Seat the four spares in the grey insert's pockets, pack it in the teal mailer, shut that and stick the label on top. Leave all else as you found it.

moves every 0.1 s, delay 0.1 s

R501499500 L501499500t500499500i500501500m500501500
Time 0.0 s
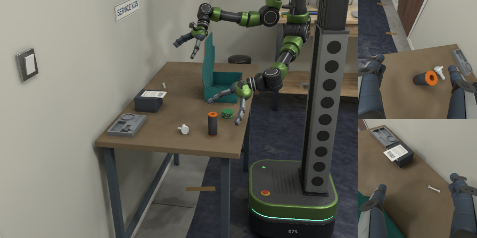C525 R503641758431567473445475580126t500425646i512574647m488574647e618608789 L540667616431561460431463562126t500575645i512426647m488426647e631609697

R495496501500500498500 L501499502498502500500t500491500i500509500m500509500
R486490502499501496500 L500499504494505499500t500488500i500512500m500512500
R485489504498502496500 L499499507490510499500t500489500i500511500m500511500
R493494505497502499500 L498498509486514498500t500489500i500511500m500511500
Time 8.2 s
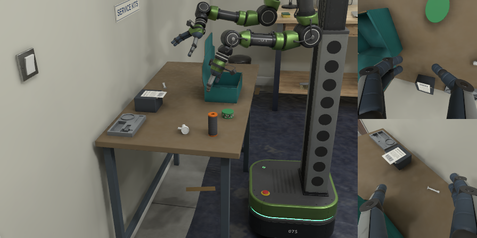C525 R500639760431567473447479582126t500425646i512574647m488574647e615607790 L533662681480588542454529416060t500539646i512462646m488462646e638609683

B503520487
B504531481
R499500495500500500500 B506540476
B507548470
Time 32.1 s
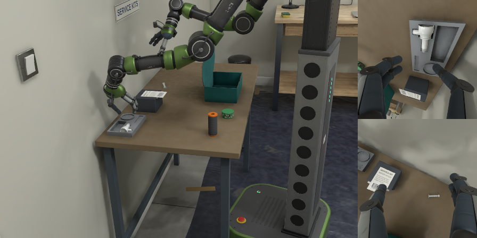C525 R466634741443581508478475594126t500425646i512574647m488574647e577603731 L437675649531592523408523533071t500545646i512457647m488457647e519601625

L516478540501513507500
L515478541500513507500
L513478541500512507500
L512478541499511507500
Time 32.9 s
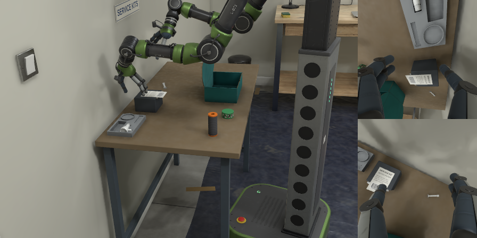C525 R465634741443582509478474594126t500425646i512574647m488574647e576602731 L444662673522596515417510555094t500556646i512445646m488445647e530606632

L507483531499506504500
L505488521500504502500
hold
hold
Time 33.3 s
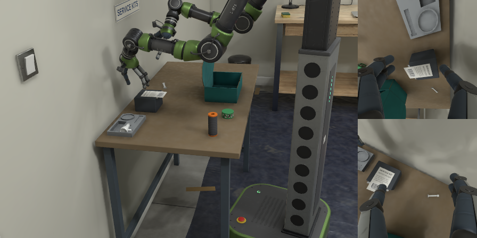C525 R466634741443582509478474594126t500425646i512574647m488574647e576602731 L446657683519597513421508561094t500556646i512445646m488445647e531606636

hold
hold
B500499499
B500498491
B501497476
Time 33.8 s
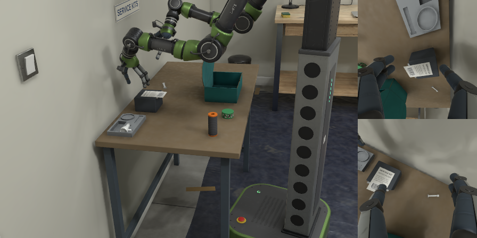C525 R466634741443582509478474594126t500425646i512574647m488574647e577602732 L446657683520597514421507561094t500556646i512445646m488445647e531606637

R502499501500500500500 B502496459
B502494446
B502492436
B503491431
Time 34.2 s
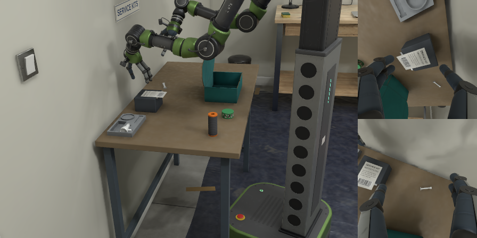C525 R475634758444582515488474596126t500425646i512574647m488574647e584602737 L450657703521597512428507569094t500556646i512445646m488445647e529606647

B503491431
B502492437
B502494446
B502496460
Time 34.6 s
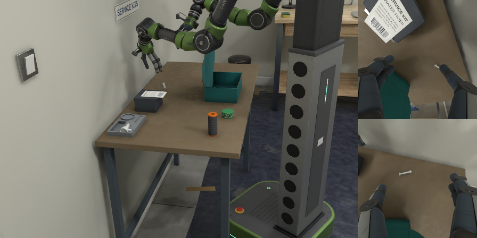C525 R502634791449582526509475596126t500425646i512574647m488574647e604602747 L464657743523597506445508583094t500556646i512445646m488445647e530606673

B501497476
hold
hold
hold
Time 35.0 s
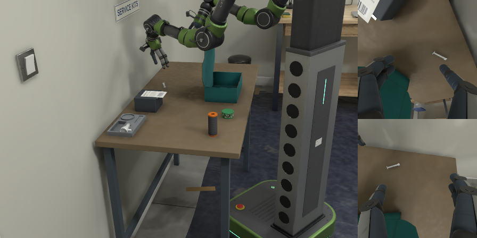C525 R510634799451582530515475596126t500425646i512574647m488574647e608602748 L470657753523597505450508586094t500556646i512445646m488445647e531606677

hold
hold
hold
R502500500 L502500500
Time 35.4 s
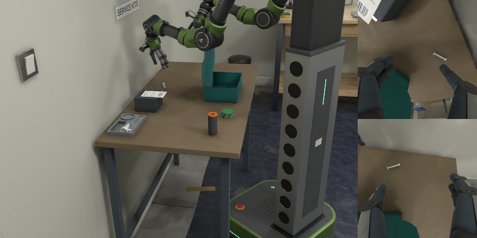C525 R510634798451582530515474595126t500425646i512574647m488574647e608602748 L469657752523597505450508586094t500556646i512445646m488445647e530606677

R501505499e499505501 L501505499e499505501
R501512499e499512501 L501513499e499513501
R501522499e499521501 L501522499e498521501
R501530500e499526501 L501529500e499526502
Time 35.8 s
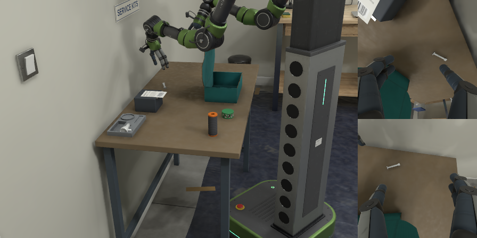C525 R510636798451582530515474595126t500425646i512574647m488574647e608605748 L470659752523597505450507586094t500556646i512445646m488445647e530609677

R501534500e500528501 L501533500e499528501
R501532500e499528501 L501531500e499528501
R501530500e499528501 L501530500e499528501
R502528499e499528501 L501528499e499528501
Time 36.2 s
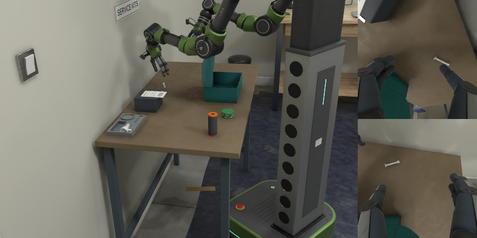C525 R510646799451582530515474596126t500425646i512574647m488574647e608614748 L470669752523597505450508586094t500556646i512445646m488445647e530618677

R502528499e499528501 L501528499e499528501
R501528499e499528501 L501528499e499528501
R501527500e498528501 L501527500e498528502
R501525500e498528502 L501525500e498528502
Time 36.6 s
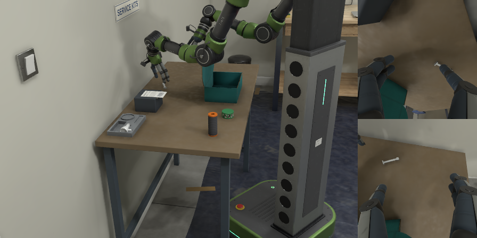C525 R510656798451582530515474595126t500425646i512574647m488574647e608623748 L470678752523597505450507586094t500556646i512445646m488445647e530627677

R501520500e498526502 L501520500e498527502
hold
hold
hold
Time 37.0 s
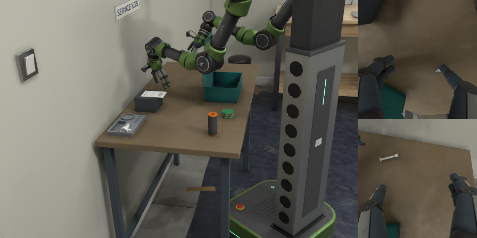C525 R510662799451582530515474595126t500425646i512574647m488574647e608630748 L470685752523597505450507586094t500556646i512445646m488445647e530634677

hold
hold
L503492506502501498500
L504483514505503496500
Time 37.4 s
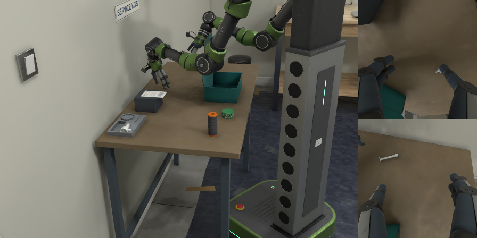C525 R510662799451582530515474595126t500425646i512574647m488574647e608630748 L470685752523597505450507586094t500556646i512445646m488445647e530634677

L504475525508507494500
L504475535510511494500
L502485546508514497500
L502499553505515502500
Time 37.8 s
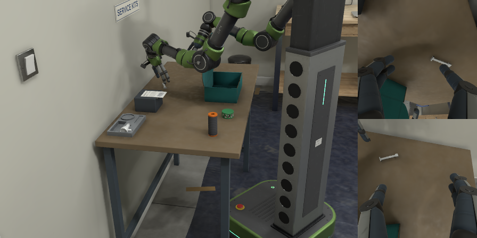C525 R510662799451582530515474595126t500425646i512574647m488574647e608630748 L471678760529595511457503590094t500556646i512445646m488445647e527632680

L502510554500513506500
L502516550497510509500
L503516541496507509500
L503513530496505507500
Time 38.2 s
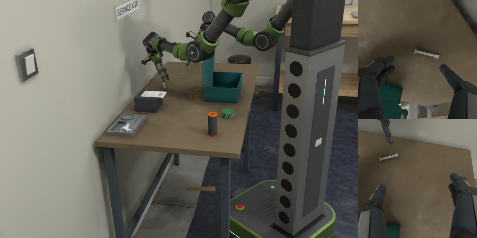C525 R510662799451582530515474595126t500425646i512574647m488574647e608630748 L471682778525597506471502596094t500556646i512445646m488445647e521622694

L502508518497503505500
hold
hold
hold
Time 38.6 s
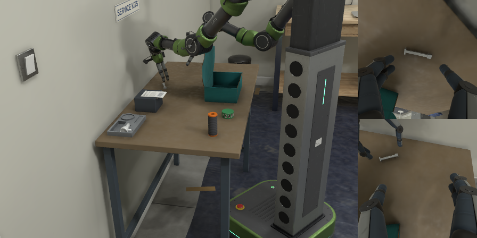C525 R510662799451582530515474595126t500425646i512574647m488574647e608630748 L471684783521598503473503596094t500556646i512445646m488445647e520618698

hold
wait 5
L502510498i500502501
L504520498501499500500t500496500i500505500m500503500
L505526499t500500499i500501500m500499500
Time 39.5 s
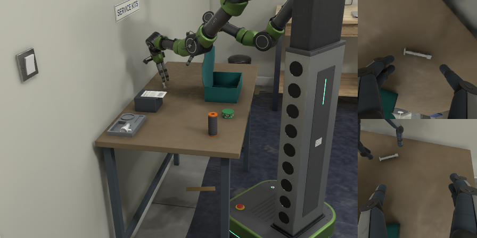C525 R510662799451582530515474595126t500425646i512574647m488574647e608630748 L471685783521598503473503596094t500556646i512445646m488445647e520618699

L506525499t500496500i500503500m500503500
L506522500t500499500i500499500m500502500
L505518499t500497500i500503500
L504512499t500500499i500499500
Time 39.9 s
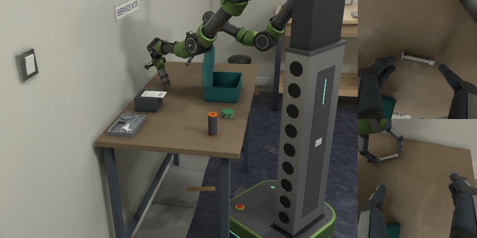C525 R510662799451582530515474595126t500425646i512574647m488574647e608630748 L472694783521598504472502596088t500553646i512448647m488448647e520617699

Lt500501500i500499500
Lt500501500i500499500
Lt500495501i500504500m500503500
Lt500488500i500512500m500511500
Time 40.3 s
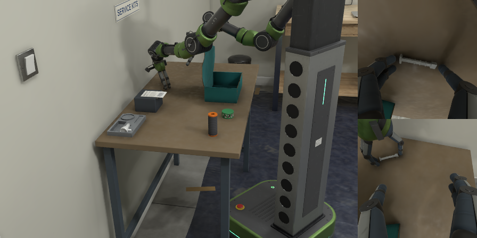C525 R510662799451582530515474595126t500425646i512574647m488574647e608630748 L473696783521598504472502596088t500553645i512448647m488448647e520617700

Lm500511500
Lt500499500i500502500m500501500
Lt500496500i500505500m500502500
hold
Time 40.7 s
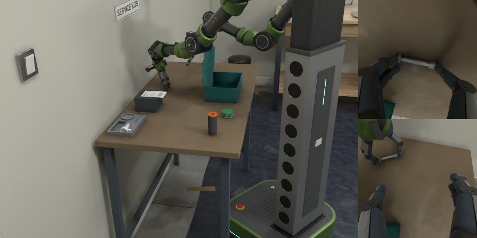C525 R510662799451582530515474595126t500425646i512574647m488574647e608630748 L473696783521598504472502596074t500545646i512453646m488456647e520617700

Lt500494499i500506500m500503499
Lt500495500i500508500m500503500
Lt500495500m500503500
Lt500495500m500503500
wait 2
L501496500
L501491500
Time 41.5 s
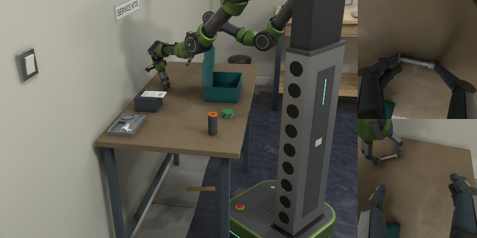C525 R510662799451582530515474595126t500425646i512574647m488574647e608630748 L473696783521598503472502596070t500543646i512453646m488461647e520617700

L501481499
L500472496500501501500
L496468487500506503500
L492467477500513506500
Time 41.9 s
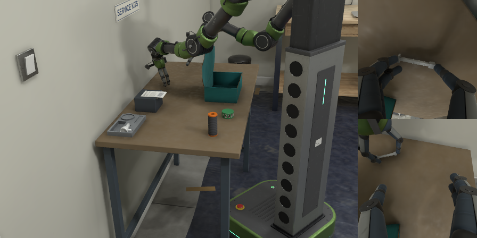C525 R510662799451582530515474596126t500425646i512574647m488574647e608630748 L472689782520598503474502596069t500543646i512453646m488461647e521620697

L488469468500518509500
L486472462499521510500
L485474460499523512500
L485475459499523512500
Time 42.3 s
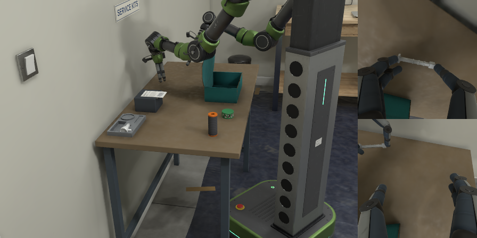C525 R510662799451582530515474596126t500425646i512574647m488574647e608630748 L468681773512599501491501600069t500543646i512453646m488461647e523624692

L487477460499523513500
L488478461499523513500
L489479462498523514500
L490481462498522515500
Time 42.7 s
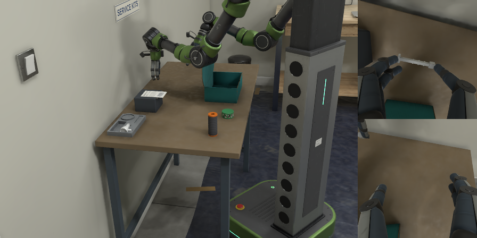C525 R510662799451582530515474596126t500425646i512574647m488574647e608630748 L464674761497600499515502599069t500543646i512453646m488461647e524628685

L491482463498522515500
L492484464498521515500
L493485466497521515500
L494486466496521516500
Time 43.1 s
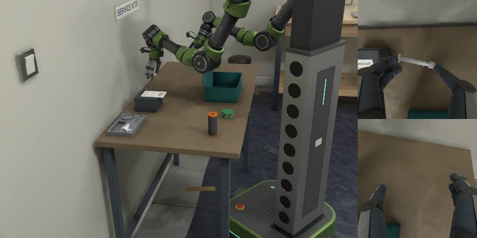C525 R510662799451582530515474595126t500425646i512574647m488574647e608630748 L460669748479598500540509591069t500543646i512453646m488461647e528633678

L495487467496521516500
L496488468495520516500
L496489469495520516500
L497491470494520516500
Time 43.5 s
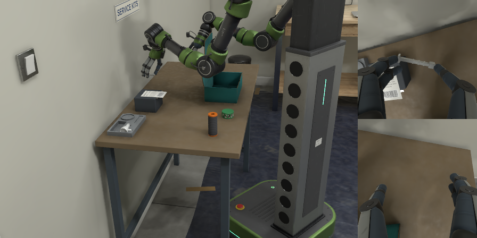C525 R510662799451582530515474595126t500425646i512574647m488574647e608630748 L458665739464593502555519581069t500543646i512453646m488461647e532636673

L498492470494520516500
L498493471493520515500
L499494471493520515500
L500495472492520515500
